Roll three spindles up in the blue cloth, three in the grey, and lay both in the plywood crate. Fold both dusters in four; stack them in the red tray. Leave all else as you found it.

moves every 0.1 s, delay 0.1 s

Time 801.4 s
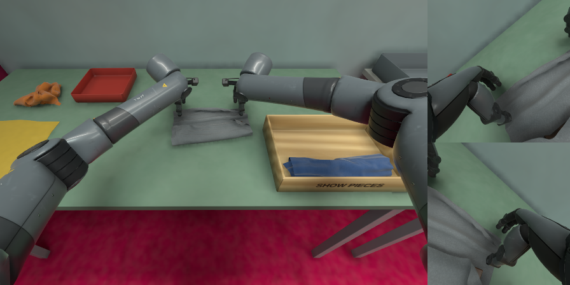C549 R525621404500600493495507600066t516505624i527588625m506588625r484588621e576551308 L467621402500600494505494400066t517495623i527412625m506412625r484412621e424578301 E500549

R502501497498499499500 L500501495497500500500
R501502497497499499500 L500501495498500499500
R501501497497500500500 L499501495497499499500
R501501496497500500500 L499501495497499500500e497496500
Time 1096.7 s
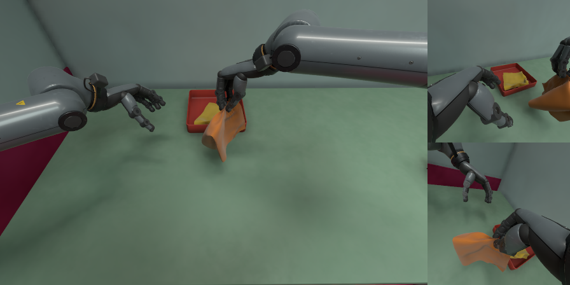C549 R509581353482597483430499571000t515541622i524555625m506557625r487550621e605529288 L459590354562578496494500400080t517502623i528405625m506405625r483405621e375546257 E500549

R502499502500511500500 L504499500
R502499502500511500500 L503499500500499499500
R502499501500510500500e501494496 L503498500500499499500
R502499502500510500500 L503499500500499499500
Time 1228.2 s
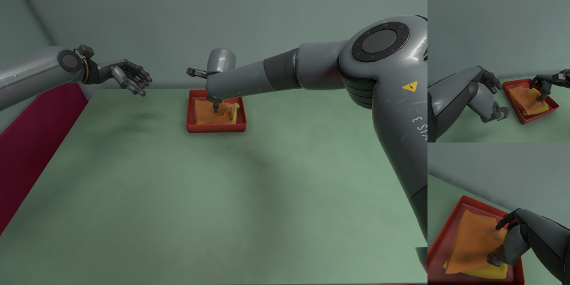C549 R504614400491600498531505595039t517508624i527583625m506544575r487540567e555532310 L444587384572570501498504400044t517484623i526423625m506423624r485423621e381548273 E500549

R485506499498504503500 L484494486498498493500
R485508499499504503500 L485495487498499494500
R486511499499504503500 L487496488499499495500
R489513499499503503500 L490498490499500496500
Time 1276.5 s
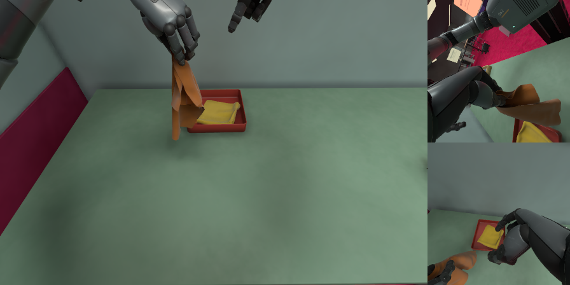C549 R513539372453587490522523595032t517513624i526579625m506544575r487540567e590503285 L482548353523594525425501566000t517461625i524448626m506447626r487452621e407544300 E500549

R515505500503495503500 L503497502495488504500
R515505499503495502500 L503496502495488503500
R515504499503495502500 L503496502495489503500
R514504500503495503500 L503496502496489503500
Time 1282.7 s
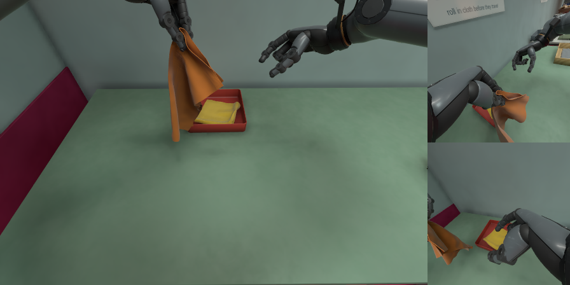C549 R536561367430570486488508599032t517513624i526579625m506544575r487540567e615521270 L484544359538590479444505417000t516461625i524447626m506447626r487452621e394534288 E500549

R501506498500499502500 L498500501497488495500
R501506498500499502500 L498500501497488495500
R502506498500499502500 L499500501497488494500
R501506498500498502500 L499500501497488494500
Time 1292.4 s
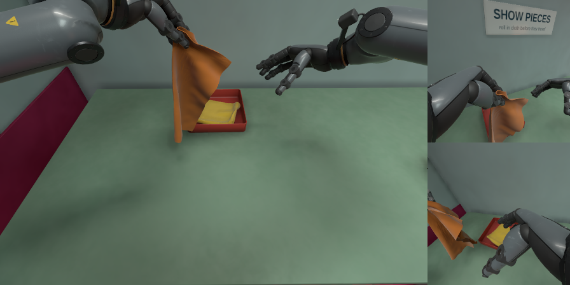C549 R537568365426564482482507598096t516487622i529606624m506607625r482607621e617526269 L484543362563576518493528404000t516461625i524448625m506447626r487452621e383534272 E500549

L500500500513499500500
L500501499513500500500
L500501499513500500500
L500501499513499500500
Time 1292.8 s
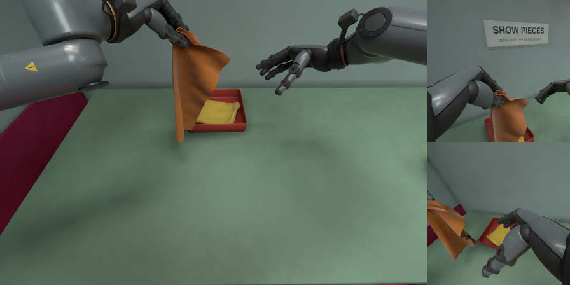C549 R537568365426564482482507598096t516487622i529606624m506607625r482607621e617526269 L483543362562571533494546412000t516461625i524448625m506447626r487452621e381539270 E500549

L500500499512499500500
L500500500510500500500
L500500500507500500500
L500500500505500500500
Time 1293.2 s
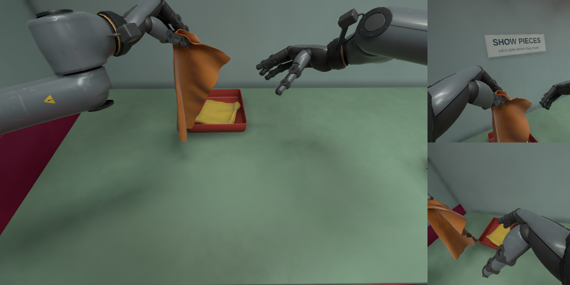C549 R537568365426564482482507598096t516487622i529606624m506607625r482607621e617526269 L483543362562565545494561421000t516461625i524448625m506447626r487452621e380546270 E500549

hold
hold
hold
hold
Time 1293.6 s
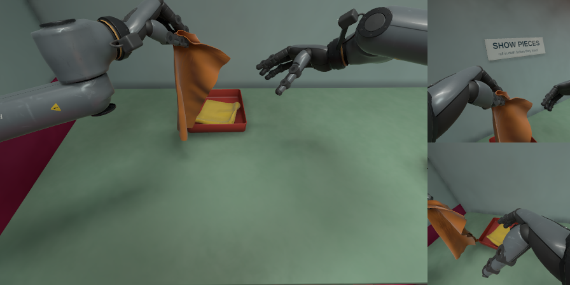C549 R537568365426564482482507598096t516487622i529606624m506607625r482607621e617526269 L483543362562563548494564424000t516460625i524448625m506447626r487452621e380549270 E500549

hold
L500500500
hold
hold
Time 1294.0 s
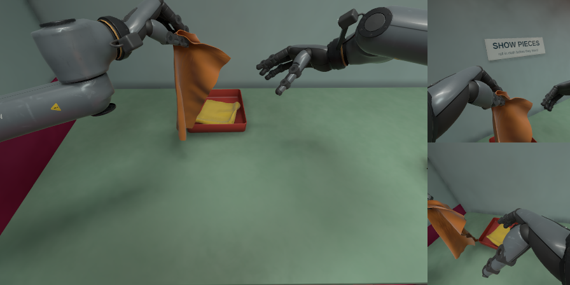C549 R537568365426564482482507598096t516487622i529606624m506607625r482607621e617526269 L484543362562563548494564424000t516460625i524448625m506447626r487452621e380549270 E500549

hold
hold
hold
hold
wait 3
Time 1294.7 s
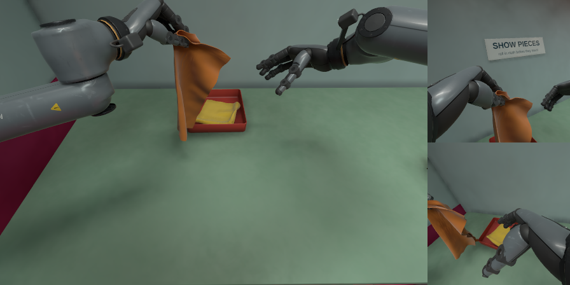C549 R537568365426564482482507598096t516487622i529606624m506607625r482607621e617526269 L483543362562563548494564424000t516460625i524448625m506447626r487452621e380549270 E500549

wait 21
R499499502500498500500
R497498506500496500500
R495497513501494500500
R492497519502491500500
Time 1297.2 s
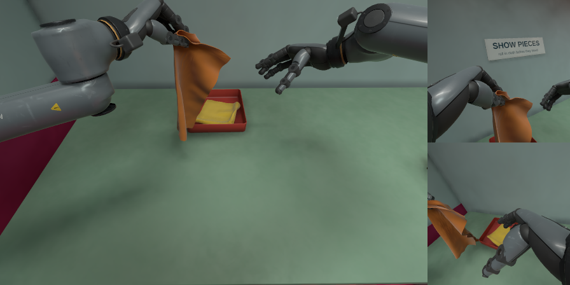C549 R536568366426564480479507598096t516487622i529606624m506607625r482607621e616526271 L483543362562563548494564424000t516461625i524448625m506447626r487452621e380549270 E500549

R489495524502489500500e482508532
R488494527502488500500e477508535
R488492528503487500500e474515536
R488493527503487500500e470518536
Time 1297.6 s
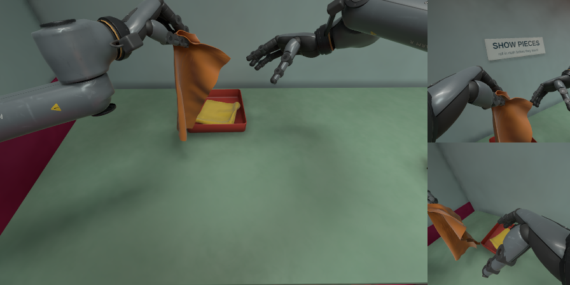C549 R532566375430565470464504593096t516487622i529606624m506607625r482607621e608530284 L483543362561563548494564424000t516461625i524448625m506447626r487452621e380549270 E500549

R490495524502488500500
R491495520502490500500
R493496514502493500500e475511520
R496498509501496500500
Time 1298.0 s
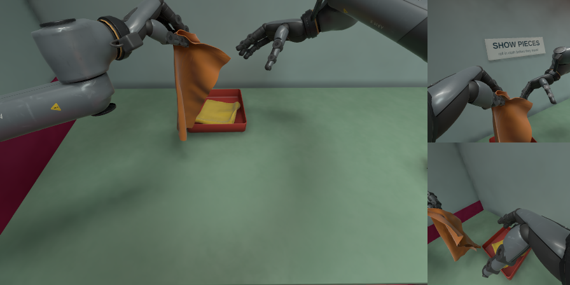C549 R528563385437566460447501585096t516487622i529606624m506607625r482607621e594536298 L483543362562563548494564424000t516460625i524448625m506447626r487452621e380549270 E500549

hold
hold
hold
R500499500
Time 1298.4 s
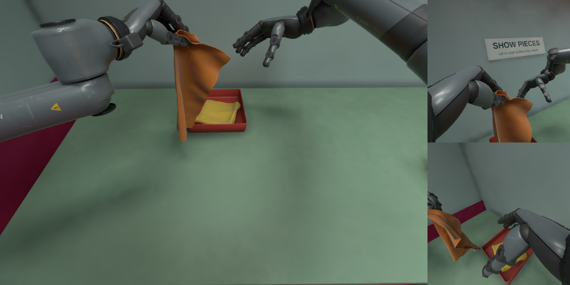C549 R527563388438567458444501583096t516487622i529606624m506607625r482607621e590538302 L483543362562563548494564424000t516461625i524448625m506447626r487452621e380549270 E500549

hold
hold
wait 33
L500500500500499501500
L501499500499498503500
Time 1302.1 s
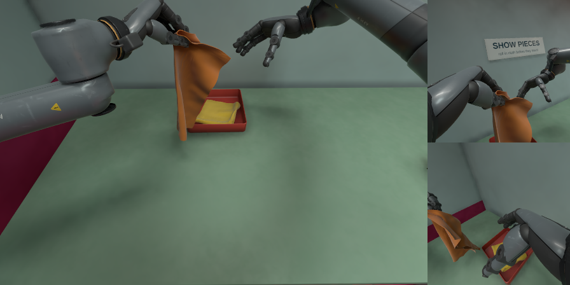C549 R527563388438567458444500583096t516487622i529606624m506607625r482607621e590538302 L483543362562563548494564424000t516461625i524448625m506447626r487452621e380549270 E500549

L502499499497497505500
L502499499496495508500
L502498500496494510500
L502498500495494512500
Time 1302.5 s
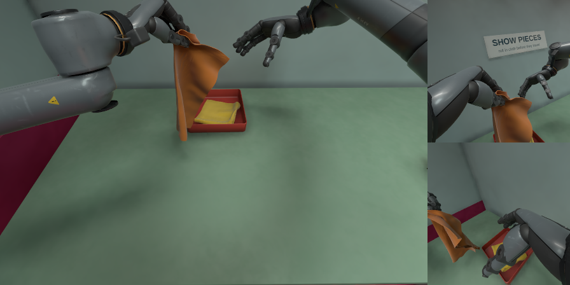C549 R527563388438567458444500583096t516487622i529606624m506607625r482607621e590538302 L484543362554569548493561421000t516460625i524448625m506447626r487452621e381544272 E500549

L502499500494494512500
L502499499494493512500
L501499500495493512500
L502499500495494512500e514485515
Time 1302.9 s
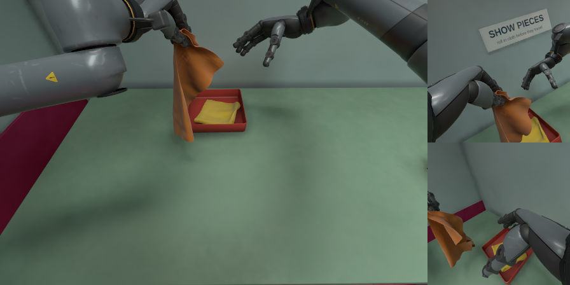C549 R527563388438567458444500583096t516487622i529606624m506607625r482607621e590538302 L484543362537580547491553416000t516460625i524448625m506447626r487452621e385538277 E500549

L502499500494494513500
L502498500494493513500
L503499500495493512500
L503500500495494512500
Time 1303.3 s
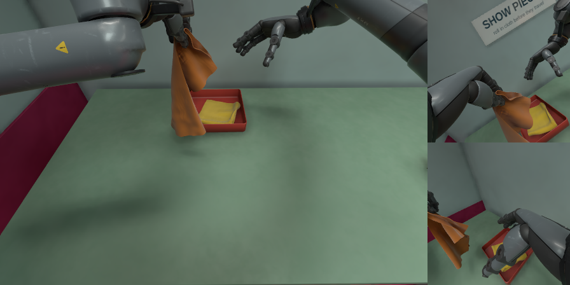C549 R527563388438567458444500583096t516487622i529606624m506607625r482607621e590538302 L484543363516589542491544411000t516460625i524448625m506447626r487452621e391532284 E500549

L502499500495494511500
L502499500496495509500
L501499500497496506500
L500500500498498504500
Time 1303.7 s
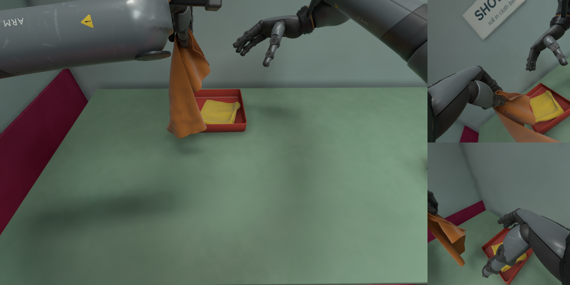C549 R527563388438567458444500583096t516487622i529606624m506607625r482607621e590538302 L484543362498593537492536407000t516460625i524447626m506447626r487452621e399528291 E500549

hold
L500500499
hold
hold
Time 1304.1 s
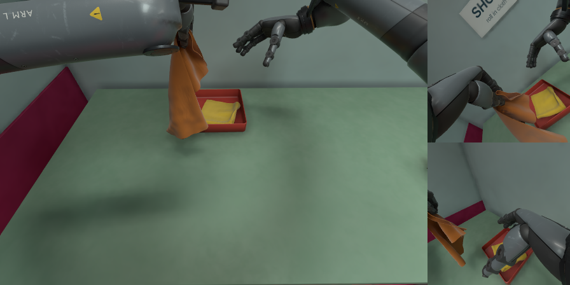C549 R527563388438567458444500583096t516487622i529606624m506607625r482607621e590538302 L484543362494594535493534406000t516460625i524447626m506447626r487452621e400527292 E500549

hold
hold
hold
hold
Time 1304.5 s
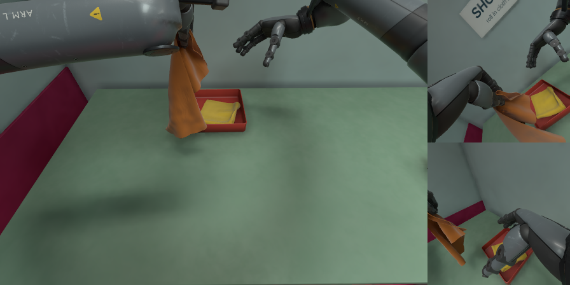C549 R527563388438567458444500583096t516487622i529606624m506607625r482607621e590538302 L484543362494594535493535406000t516460625i524447626m506447626r487452621e400527292 E500549

hold
hold
hold
hold
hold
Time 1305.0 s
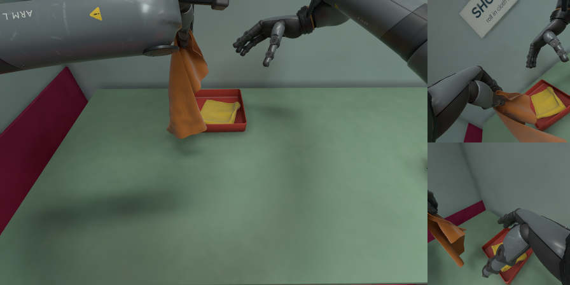C549 R527563388438567458444500583096t516487622i529606624m506607625r482607621e590538302 L484543362494594535493535406000t516460625i524447626m506447626r487452621e400527292 E500549

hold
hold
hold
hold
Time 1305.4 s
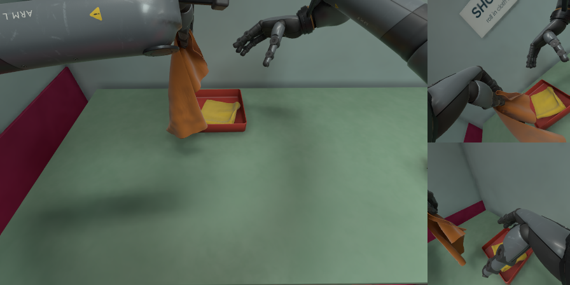C549 R527563388438567458444500583096t516487622i529606624m506607625r482607621e590538302 L484543362494594535493535406000t516460625i524447626m506447626r487452621e400527292 E500549

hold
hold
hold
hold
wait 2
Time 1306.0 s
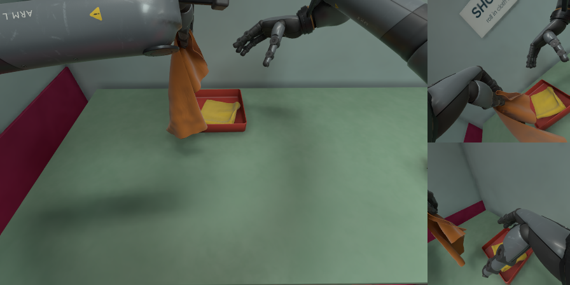C549 R527563388438567458444500583096t516487622i529606624m506607625r482607621e590538302 L484543362494594535493535406000t516460625i524447626m506447626r487452621e400527292 E500549

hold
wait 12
R495499498499499501500t500511502i500496501m500495500r500495500
R489498495498499503500t500517502i499490501m500489500r501489500
R480497492496498506500t500516501i499488501m500489500r501489500
